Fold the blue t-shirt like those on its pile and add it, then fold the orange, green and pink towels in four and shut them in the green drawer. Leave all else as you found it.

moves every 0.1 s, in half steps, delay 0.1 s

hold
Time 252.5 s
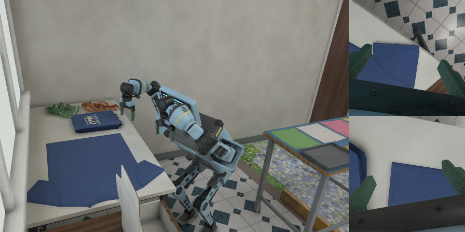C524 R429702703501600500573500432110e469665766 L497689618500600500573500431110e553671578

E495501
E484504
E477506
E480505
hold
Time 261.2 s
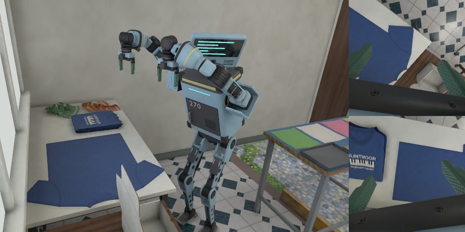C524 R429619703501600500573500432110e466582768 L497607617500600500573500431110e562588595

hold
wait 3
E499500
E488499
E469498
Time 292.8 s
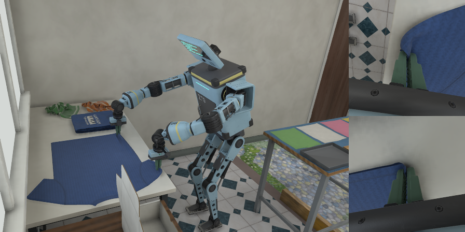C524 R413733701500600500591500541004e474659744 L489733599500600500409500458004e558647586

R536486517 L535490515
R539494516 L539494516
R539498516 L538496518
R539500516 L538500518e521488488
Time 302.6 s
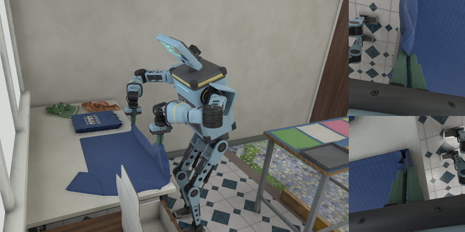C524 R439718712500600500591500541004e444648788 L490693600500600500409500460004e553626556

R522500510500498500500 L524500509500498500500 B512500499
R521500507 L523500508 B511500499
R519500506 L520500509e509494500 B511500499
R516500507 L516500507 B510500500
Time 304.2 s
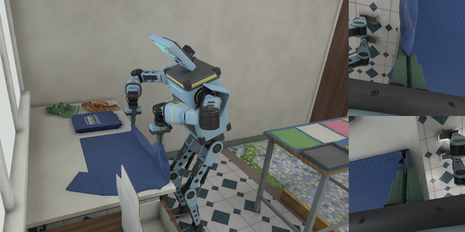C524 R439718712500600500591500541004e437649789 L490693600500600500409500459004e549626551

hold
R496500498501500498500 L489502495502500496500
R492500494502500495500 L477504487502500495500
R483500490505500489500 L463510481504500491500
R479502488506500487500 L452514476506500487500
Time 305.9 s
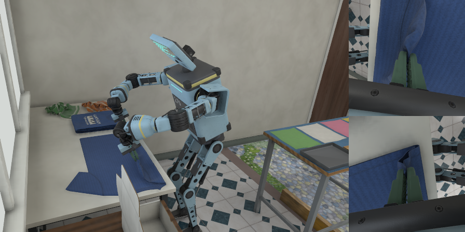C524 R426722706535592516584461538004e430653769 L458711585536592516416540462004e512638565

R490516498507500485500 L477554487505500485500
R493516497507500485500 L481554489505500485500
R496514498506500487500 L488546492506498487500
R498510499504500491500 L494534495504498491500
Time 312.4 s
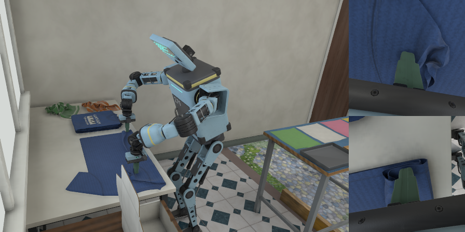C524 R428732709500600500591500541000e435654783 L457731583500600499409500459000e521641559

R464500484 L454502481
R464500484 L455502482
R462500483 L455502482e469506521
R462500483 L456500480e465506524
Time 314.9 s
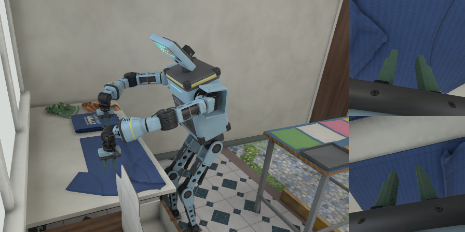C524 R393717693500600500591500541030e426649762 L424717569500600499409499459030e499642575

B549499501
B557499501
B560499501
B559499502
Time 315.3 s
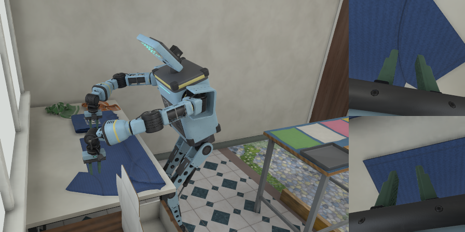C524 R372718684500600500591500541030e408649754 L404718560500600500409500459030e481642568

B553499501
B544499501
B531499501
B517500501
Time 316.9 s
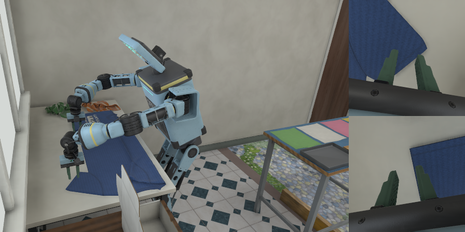C524 R350718673500600500591500542030e383649742 L382718550500600500409500458030e457642556

R516520508 L491522500
R520524509500500500507 L489526499500500500507
R521528512 L490530498
R519530511500500500505 L492530498500500500505
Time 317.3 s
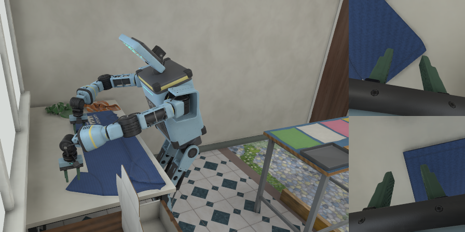C524 R354722675500600500591500542045e384650745 L381723550500600500409500458045e455645559

R515534507 L494532499
R508536502 L496534500
R504536502 L498536499
R500534500 L500534500
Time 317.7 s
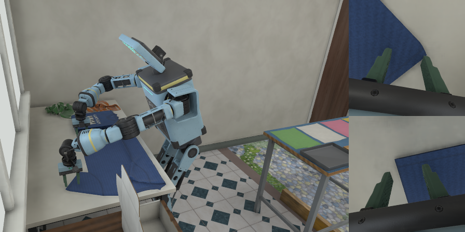C524 R356730677500600500591500542050e385654746 L379730550500600500409500458050e452651564

R500530500 L501526498
R500522500 L500516500
R500512500 L500510500
hold
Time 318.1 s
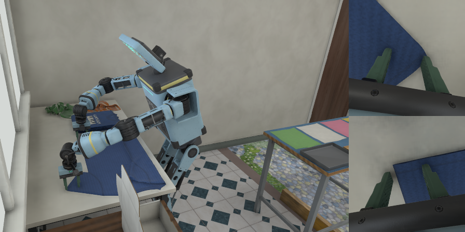C524 R356735677500600500591500542050e385657745 L379733550500600500409500458050e451654567

hold
R502504501500500500494 L504508502501500498493
R504506502500500500488 L507508503500500500490
R505506503 L507506503500500500490
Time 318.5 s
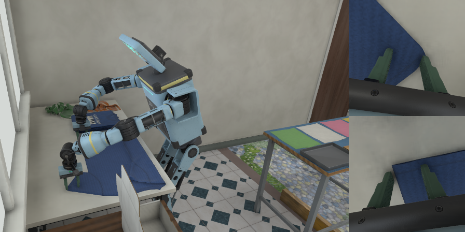C524 R357735677500600500591500542039e385657745 L379733550500600500409500458040e451654567

R505506503500500500492 L508506502501500498490
R506506505 L508506502
R505506504500500500494 L508506502499500497494
R507506503 L508506502
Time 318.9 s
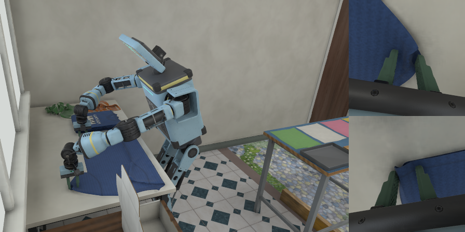C524 R358735677501600500591500542025e385657746 L381733550500600500409500458024e453654564

R505506503500500500494 L507506503500500500493
R507506503 L509506504
R505506503500500500494 L510506502501500498494
R507506503 L507506503
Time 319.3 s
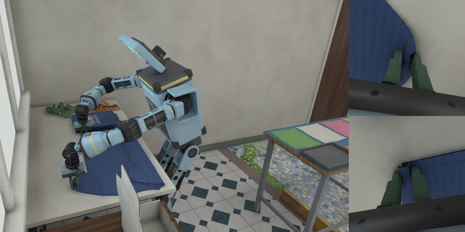C524 R359735678501600500591500542013e386657747 L382733551499600500409499458012e454653561

R506506505500500500496 L507506503501500498496
R506506505 L508506502
R507506503502500501495 L508506502500500500495
R507506503 L508506502e503492493
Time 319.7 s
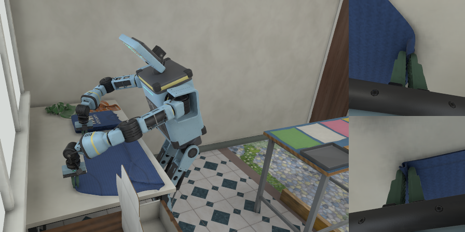C524 R360735678500600500591500542004e386657748 L383733551500600500409500458004e455652560

R505506504500500500500 L508506502
R505506504
hold
hold
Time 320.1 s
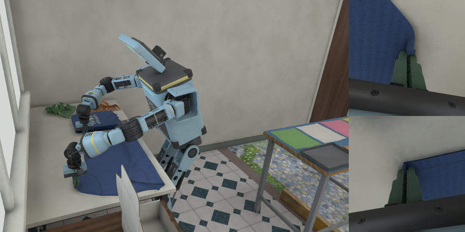C524 R361735679500600499591500542003e386657749 L384733552499600500409499458003e456651559

hold
R502500501 L504492502
R502492501e497488501 L504476502
R502482501 L504456500
R503474503 L509442504
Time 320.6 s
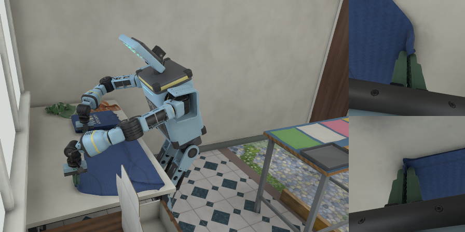C524 R362734679500600500591500542003e386656749 L385730552500600500409500458003e457649558

R505474503 L513436506
R504474502 L516438508
R505478503 L520442509e524456476
R507480503 L524442511
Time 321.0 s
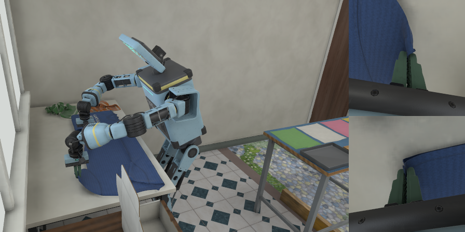C524 R362728679500600500591500542003e386653750 L388717553500600500409500458003e461641552

R509484504 L527444513
R512486503 L533448515
R513488506 L538454518
R513488506 L542456519
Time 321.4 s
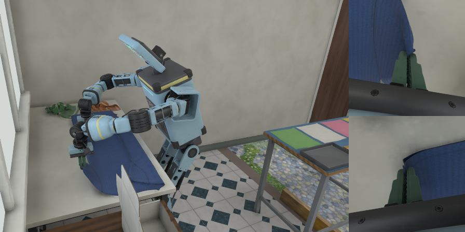C524 R364725680500600500591500542003e386652752 L394705556500600500409500458003e468632547

R513490506 L545460521e539470478
R515492507 L547464522e541470479
R516492508 L551470523e542476480
R516492508 L553474524e544480481
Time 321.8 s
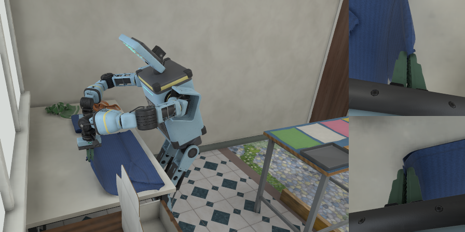C524 R368723681500600500591500542003e386651755 L404697561500600500409500458003e476626542

R516492508 L553476524
R518498508 L554482525
R518498508 L556486526500500500500
R516496508 L554488525
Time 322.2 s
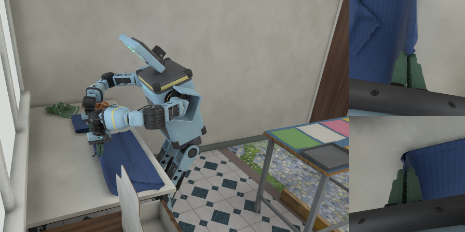C524 R371721683500600500591500542003e387650757 L416692566500600500409500458003e485623538

R515498507 L545492521
R509500504 L533496515
R505502503 L516500508
hold
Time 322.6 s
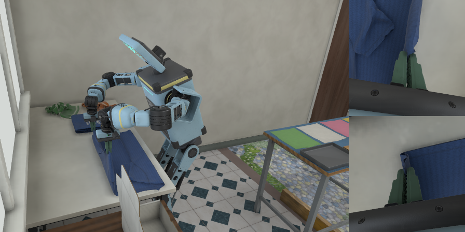C524 R374721684500600500591500542003e388650759 L425691570500600500409500458003e492622535

R500500500 L500500500
hold
hold
hold
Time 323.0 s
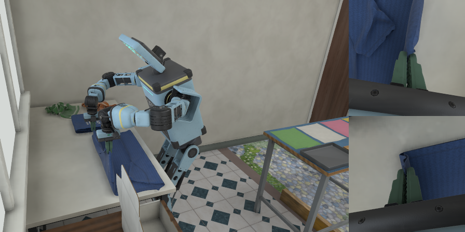C524 R374721684500600500591500542003e388650759 L425691570500600500409500458003e493622535

R498500499 L498500499 B499500500
R495500497 L495500497 B498500500
R493500497 L493500497 B496500500
R491500496 L491500496 B495500500
R489500495 L489500495e495496502 B493500500
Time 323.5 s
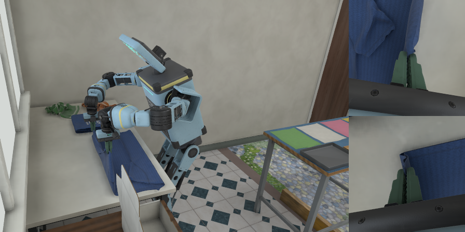C524 R374721684500600500591500542003e388650759 L425691570500600500409500458003e493622536

R487500494 L487500494e492496503 B492500500
R484500492 L485500493e489498504 B491500500
R482500492 L482500492e489498504 B490500499
R478498490 L478500490e487498505 B488501499
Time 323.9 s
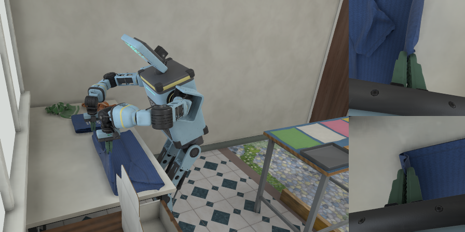C524 R374721684500600500591500542003e391650759 L425691570500600500409500458003e494622538

R478500490 L478502490e487500505 B487501500
R476500489 L479500488e484502506 B487500500
R473498487 L475498488e484502506 B486500500
R473502487 L472502489e481502507 B485500499
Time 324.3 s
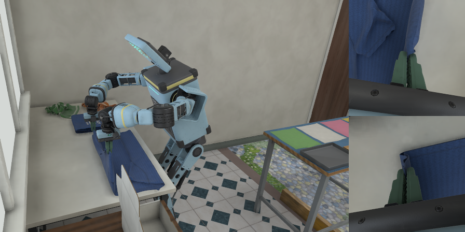C524 R374721684500600500591500542003e395650758 L425691570500600500409500458003e495622541

R471500487 L471500487e481500509 B484500499
R471498487 L472498485 B484500499
R471500487 L471502487 B483501500
R471502487 L471502487 B483501500
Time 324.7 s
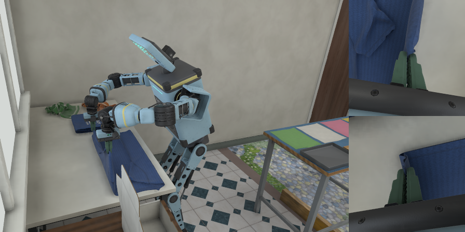C524 R374721684500600500591500542003e400650756 L425691570500600500409500459003e497622546

R469500486 L471500487 B483500500
R468498488 L471500487 B483500499
R470500489 L471500487 B483500499
R471500487 L471500487 B484501500
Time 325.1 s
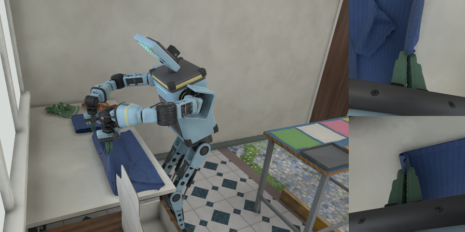C524 R374721685500600500591500542003e406651754 L425691570500600500409500459003e499623551

R472500485 L472500485 B484501500
R473500488e493494473 L472502485 B485500500
R475500488 L475500488e479498512 B486500499
R474500490 L476500491 B486500499
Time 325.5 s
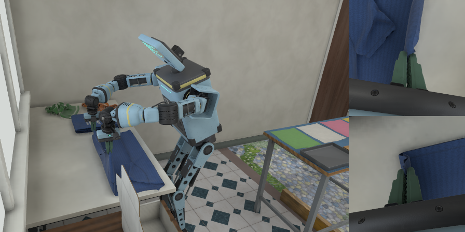C524 R374721684500600500591500541003e411651751 L425691570500600500409500459003e500625556

R476500489 L476498489 B487500500
R478498490 L481500489 B488500500
R482500492 L482502492 B489501500
R484502493 L482502492 B490501500
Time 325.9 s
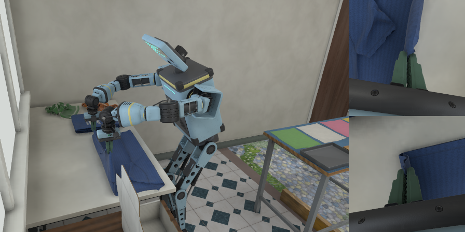C524 R374721685500600500591500541003e416651749 L425691570500600500409500459003e501625561

R486500492 L484500493 B492500500
R487500494 L487500494500498500500 B493500499
R488500497 L491500496 B495500499
R493502497 L493500497 B496500500
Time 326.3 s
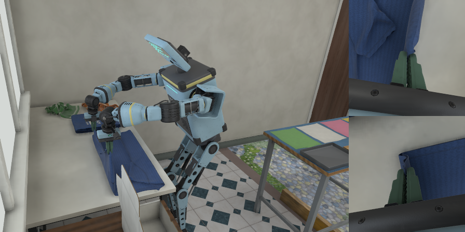C524 R375721685500600500591500541003e419651747 L425691570500600500409500459003e502626564

R495500498
L498502499 B499500500
hold
hold
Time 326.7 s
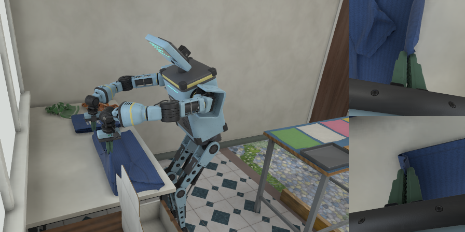C524 R374721685500600500591500541003e420651746 L425691570500600500409500458003e502626565

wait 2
R500500500
hold
R502500501 L509502504
R505500502 L522504510
R509500504 L538508517
R511500505 L551514523
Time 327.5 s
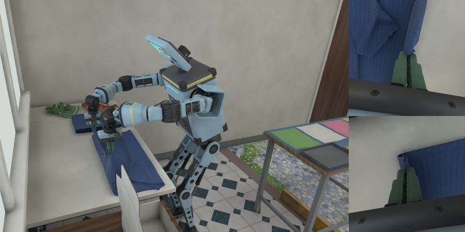C524 R375721685500600500591500541003e420651747 L427692571500600500409500458003e504626564

R513502506 L558518528
R515504507 L558522528e542498475
R513504506 L556526527e538496480
R513504506 L554530526
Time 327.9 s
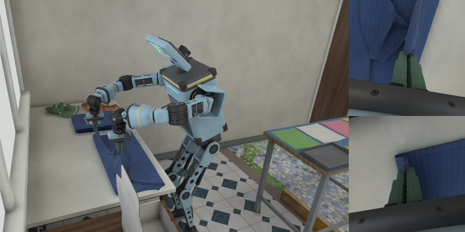C524 R378721686500600500591500541003e420651750 L439696577500600500409500458003e513626558

R514506504 L553534524
R513510506 L551540523
R511512505 L546544521
R508514506 L541548521
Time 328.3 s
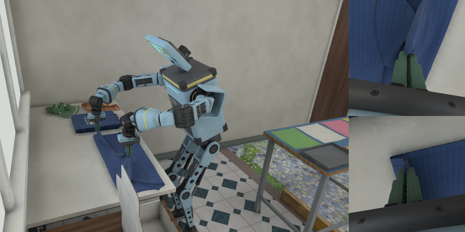C524 R380723687500600500591500541003e421652752 L450703582500600500409500458003e520628554

R509514504 L536554516
R507512503 L531556514e509518495
R505514502 L527560512e503520497
R504516502 L521562512e501524498
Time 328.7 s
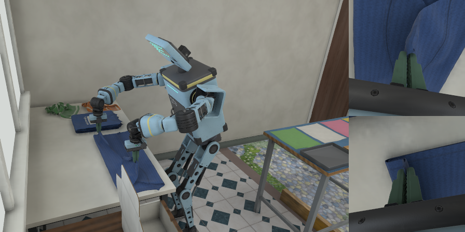C524 R382726688500600500591500541003e421653753 L458714586500600500409500458003e523632553

R504514502 L516556507e497526501
R502510501 L509540504e497518501
L504524502e497510501
hold
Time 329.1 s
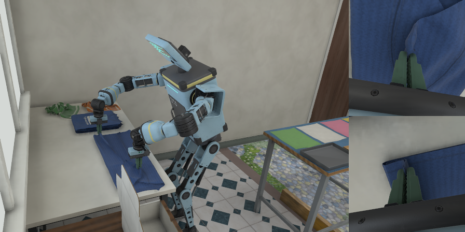C524 R383728689500600500591500541003e421654754 L462726587500600500409500458003e522637553

hold
hold
hold
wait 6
R505502502
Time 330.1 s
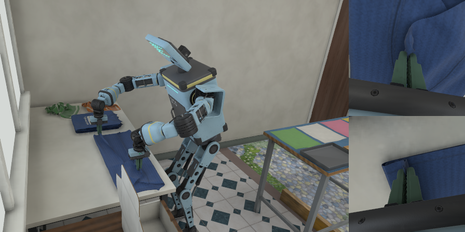C524 R383729689500600500591500541003e421655754 L462727587500600500409500458003e522638553

R511502505500500500512 L500502500502500501512
R510502507
L501500498500500500500
L500500500
